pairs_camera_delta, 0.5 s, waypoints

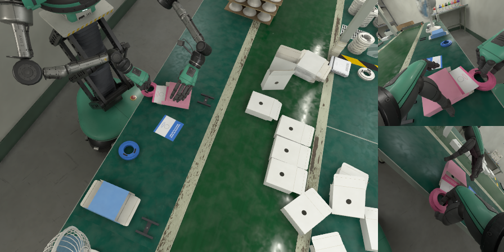R -226 -192 1285, -6 51 86, 98 21 -6, 7, tips 15 31 124, 16 63 125, 7 44 67, -10 40 60, -21 40 54. L -62 -178 1230, -48 47 74, 21 -76 62, 96, tips 16 22 118, 21 -113 121, 4 -116 119, -12 -116 116, -28 -114 95. Base. Camera 1039, 6 -50 -86

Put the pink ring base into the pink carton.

R: position x=+0 y=+0 z=-1 rotation rx=-0.1 ry=+0.1 rz=-0.1 grip=-7 thumb thumb_x=+1 thumb_y=+9 thumb_z=-2 index index_x=+1 index_y=-10 index_z=-3 middle middle_x=+0 middle_y=+1 middle_z=-4 ring ring_x=+0 ring_y=+1 ring_z=-3 little little_x=+0 little_y=+1 little_z=-2 | L: position x=+12 y=+21 z=+17 rotation rx=-0.1 ry=+19.9 rz=-13.7 grip=-1 thumb thumb_x=+0 thumb_y=+3 thumb_z=-2 index index_x=+0 index_y=-8 index_z=-6 middle middle_x=+0 middle_y=-3 middle_z=-2 ring ring_x=+0 ring_y=-3 ring_z=-2 little little_x=+0 little_y=-2 little_z=-2 | base forward=+0 left=+0 turn_left=+0.0
